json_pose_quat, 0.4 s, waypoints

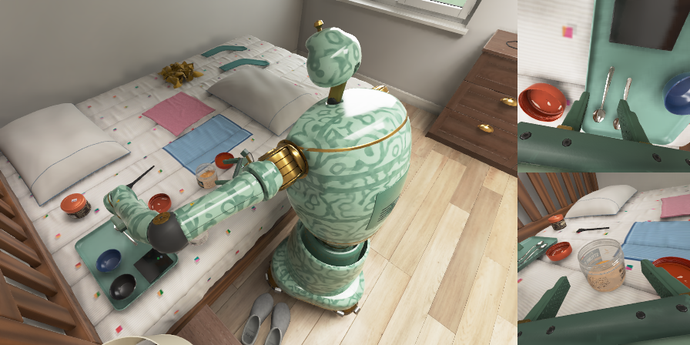R 472 227 82, 74 59 -32, 62 -78 0, 110. L 465 610 71, 17 1 -99, -7 100 0, 44. Base. Camera -158 587 923, 48 -44 -76, -65 -76 2
{"right": {"position": [0.472, 0.227, 0.082], "rotation": [0.192, -0.767, -0.268, -0.551], "gripper": 0.110}, "left": {"position": [0.465, 0.610, 0.071], "rotation": [0.084, -0.035, 0.996, 0.002], "gripper": 0.044}, "base": [0.000, 0.000, 0.000]}

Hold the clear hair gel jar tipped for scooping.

{"right": {"position": [0.469, 0.232, 0.072], "rotation": [0.195, -0.766, -0.268, -0.551]}, "left": {"position": [0.458, 0.621, 0.065], "rotation": [0.084, -0.036, 0.996, 0.005]}, "base": [0.000, 0.000, -0.001]}
